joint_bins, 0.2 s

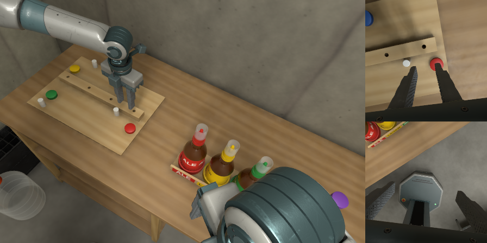R joints 105 18 -79 116 -71 97 -79, 442 -4 387, 0 0 -100, 0 -100 0, 128. L joints 73 89 -88 116 83 -77 64, 414 545 130, 0 0 -100, 59 -81 0, 37. Torso joints 787. Base. Camera 334 -5 848, 28 48 -83, 92 -37 10

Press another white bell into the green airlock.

128 128 128 128 128 128 128 255 119 135 122 121 126 144 120 75 128 128 128 128
